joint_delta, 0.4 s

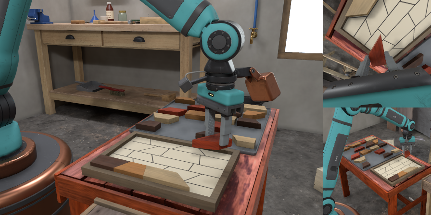R joints -1 25 101 0 55 -50, 825 18 656, -1 0 -100, -78 63 1, 42. Camera 939 -603 926, -36 88 -30, 93 38 -1

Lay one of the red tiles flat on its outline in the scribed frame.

R574499516496482907490
